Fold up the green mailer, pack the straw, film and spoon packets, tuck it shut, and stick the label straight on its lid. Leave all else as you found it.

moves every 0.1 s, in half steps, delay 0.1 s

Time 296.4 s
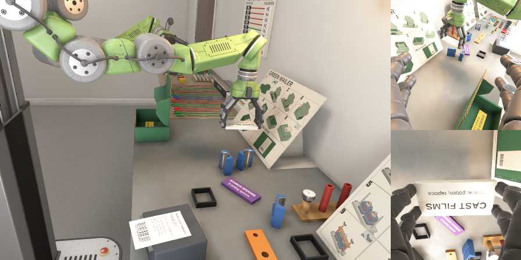C525 R547590463500600501600500509104t518440647i518560648m482560648r482440648e475532435 L489545536557532424424486437120t518568647i518432647m482432647r482568647e408548526

B497525502
hold
hold
hold
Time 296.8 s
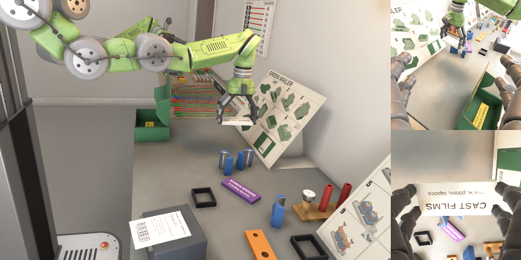C525 R543589476501600499600499509104t518440647i518560648m482560648r482440648e472532442 L484546549558531424424486437120t518568647i518432647m482432647r482568647e405547533

hold
hold
hold
hold
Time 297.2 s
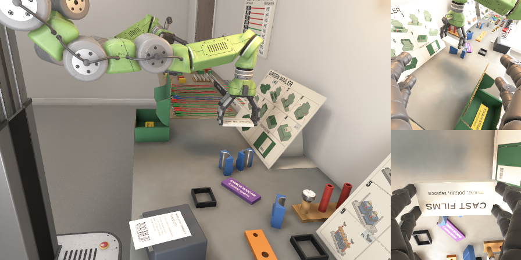C525 R545590470500600501600500509104t518440647i518560648m482560648r482440648e473532441 L486545543557532425424486437120t518568647i518432647m482432647r482568647e406547532

hold
hold
hold
hold
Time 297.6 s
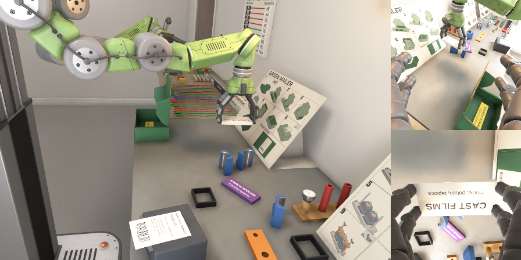C525 R543589473500600500600500509104t518440647i518560648m482560648r482440648e473532442 L485546546557531424424486437120t518568647i518432647m482432647r482568647e406547532

R460502491499484498500 L499498494
R418502492497468495500
R391504492495460494500
R390502490496460496500
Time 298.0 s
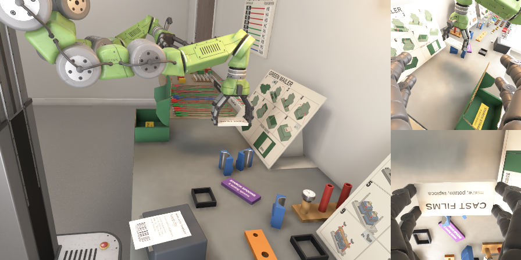C525 R534590471503600500597497523104t518440647i518560648m482560648r482440648e460542438 L486546545557532424424486437120t518568647i518432647m482432647r482568647e406547532

R394506488494460496500
R397506486495460498500e417542476
R399508485495460498500e416538475
R399508485495460498500e416534470
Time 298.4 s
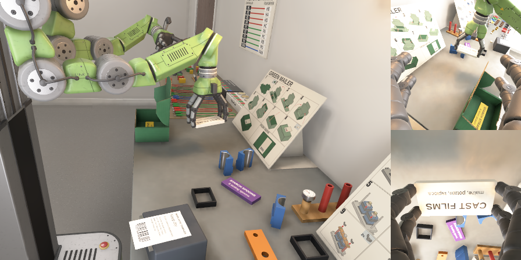C525 R513591469508600498587494549104t518440647i518560648m482560648r482440648e441551433 L485546545557532424424486437120t518568647i518432647m482432647r482568647e406548533

R396506489494460496500e416530470
R394504490494460496500
R395504487494460496500
R397506486495462498500
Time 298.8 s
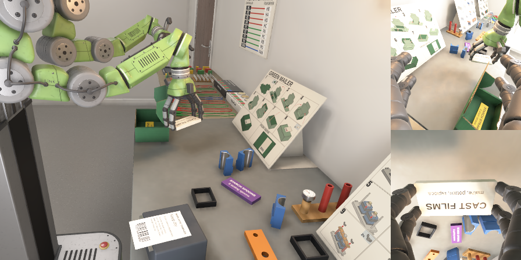C525 R495592467513599497572493569104t518440647i518560648m482560648r482440648e428556427 L486546545557532424424486437120t518568647i518432647m482432647r482568647e406548533

R397508486495460498500e427522456 Le500498500
R399508490495460498500
R405508498494460496500
R414508507494460496500
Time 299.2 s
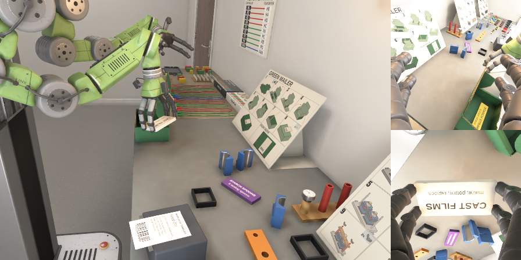C525 R475593465517599498550493586104t518440647i518560648m482560648r482440648e412561418 L485546545557532424424486437120t518568647i518432647m482432647r482568647e406548533

R428510522494460496500
R441514538495460498500
R453516554495460498500
R463516565496460496500
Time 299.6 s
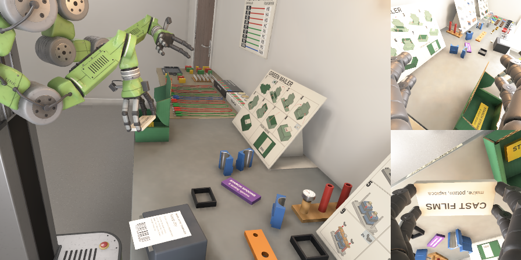C525 R459595470521598500520496598104t518440647i518560648m482560648r482440648e406564412 L485546545557532424424486437120t518568647i518432647m482432647r482568647e406548533

R470514575497460495500
R472516583497462495500e520522546 Le500498500
R475514593496468497500
R476512605498474496500
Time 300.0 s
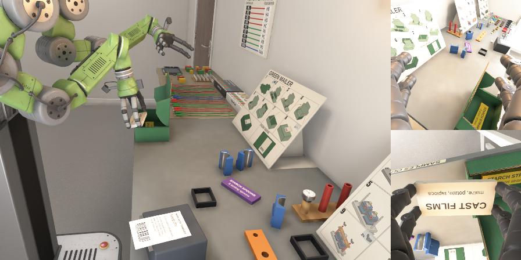C525 R454599484524597502496499600104t518440647i518560648m482560648r482440648e409567418 L486546545557532424424486437120t518568647i518432647m482432647r482568647e406548533

R480510613501484497500
R484506608
R490500570503498501500
hold
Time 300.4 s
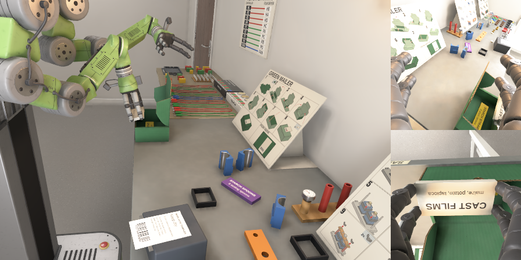C525 R449601508525597503484501599104t518440647i518560648m482560648r482440648e413565437 L486546545557532424424486436120t518568647i518432647m482432647r482568647e406547533

hold
R499498494
R504500498501500502500
R524504508498500514500
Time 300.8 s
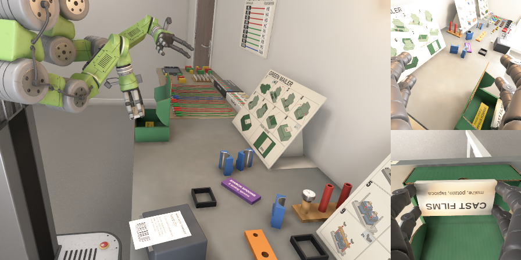C525 R449601509525597504483500599104t518440647i518560648m482560648r482440648e413566437 L485546545557532424424486437120t518568647i518432647m482432647r482568647e406547532

R547510519495500527500
R560518522496500533500
R557532521496500533500
R538556510498500523500
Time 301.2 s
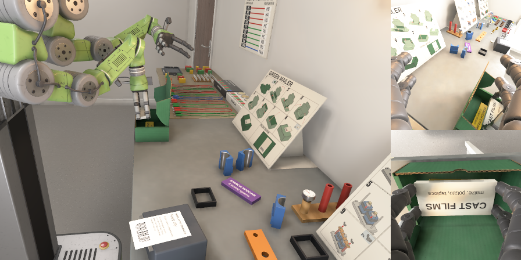C525 R456603513510600501483500599104t518440647i518560648m482560648r482440648e420562444 L485546545557532424424486436120t518568647i518432647m482432647r482568647e406547533

R517574503
R503568496
R496546497t500512502i500483502m500483502r500517502
R496522497t500504501i500494501m500494501r500506501
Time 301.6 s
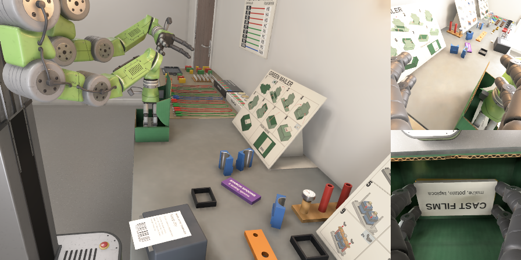C525 R462616515499600499483500599104t518440647i518560648m482560648r482440648e425564448 L486546545557532424424486437120t518568647i518432647m482432647r482568647e406547532

Rt500499500i500501500m500501500r500499500
Rt500499500i500501500m500501500r500499500
Rt500499500i500502500m500502500r500499500
Rt500498500i500502500m500502500r500498500
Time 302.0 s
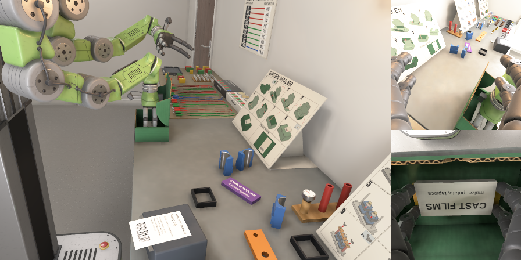C525 R462619515499600500483500599109t518438647i518562648m482562648r482437648e425565447 L486546545557532424424486437120t518568647i518432647m482432647r482568647e406547532

hold
Rt500497500m500501500r500498500
Ri500501499m500501499r500499499
Ri500502499m500501499
Rt500499499m500502499r500499499
hold
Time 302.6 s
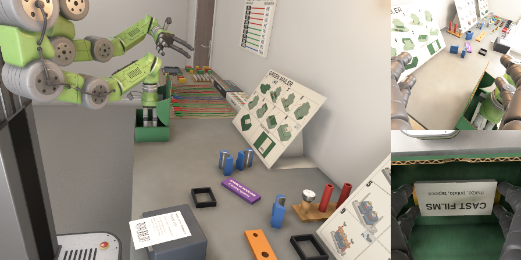C525 R462619515500600500483500599116t518434647i518565647m482565647r482435647e425565447 L486546545557532424424486437120t518568647i518432647m482432647r482568647e406547532

Ri500501500
Rr500499500
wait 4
R497464499m500501500e503490505
R494430496t500504501i500498500m500498500r500502500e501482506
R480414478502500490500t500509501i500492500m500492500r500507500
R462424454503500479500t500512500i500489500m500489500r500511500
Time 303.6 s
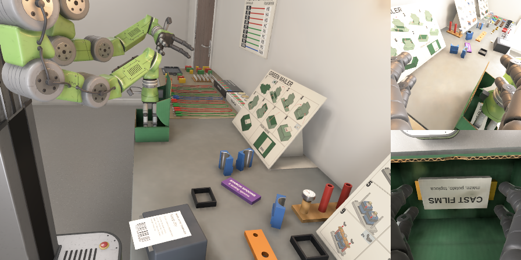C525 R461610514500600501483499599113t518436647i518565647m482565647r482435647e424563446 L486546545557532424424486437120t518568647i518432647m482432647r482568647e406547532

R449444429503502470500i500489500m500489500r500510500
R448464412504506467500t500506500i500489500m500489500r500510500
R470476394503516479500t500504500i500489500m500489500r500511500
R499480385501528493500t500505500i500489500m500489500r500511500
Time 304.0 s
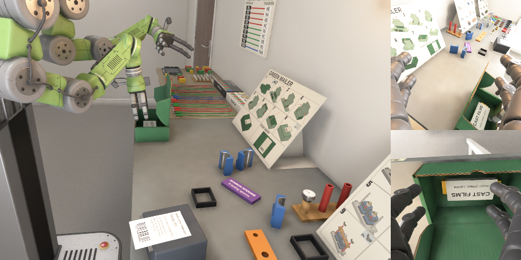C525 R452600500521598504486499599088t518447647i518551647m482551647r482448647e412566427 L485546545557532424424486437120t518568647i518432647m482432647r482568647e406547532

R520480383502534504500t500506500i500488500m500489500r500511500
R532482384502536508500t500508500i500495500m500495500r500510500
R539482385500536509500t500508500i500495500m500495500r500505500
R548484389500538509500t500508500r500503500
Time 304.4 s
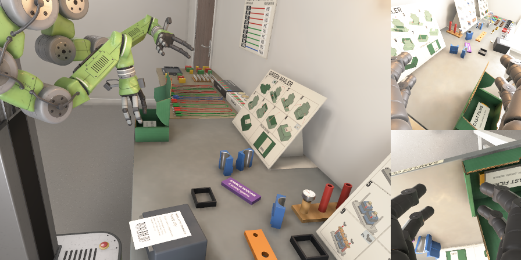C525 R457596477519598502509496600069t518455647i518540647m482540647r482461647e407563413 L486546545557532424424486437120t518568647i518432647m482432647r482568647e406547533

R564484399500536509500t500499499i500494499m500494499r500505499
R581486411502532508500t500505499i500487498m500487498r500513498
R594490424501528506500t500501500i500499500m500499500r500501500
R603492433500528504500t500508500i500495500m500495500r500505500
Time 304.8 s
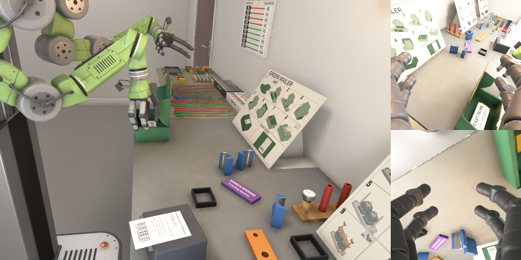C525 R471593458513599500532496595054t518461646i518531646m482531646r482469646e409560414 L485546545557532424424486437120t518568647i518432647m482432647r482568647e406547532

R608492438500526504500t500502501i500506501m500506501r500494501e569490526
R608490438502526504500r500495500e579490524
R606490439502526504500t500498500e587488517
R606488439502526504500e592480510
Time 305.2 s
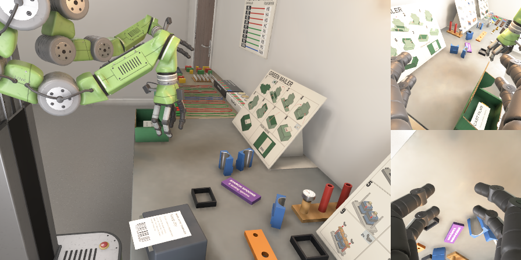C525 R493592446508600499549497587056t518464647i518535647m482535647r482465647e424557419 L486546545557532424424486436120t518568647i518432647m482432647r482568647e406547532

R606490439502526504500e596476504
R607490440502526504500i500501500m500501500e595466498 Le500500500
R607490440502524504500
R606490439502524504500
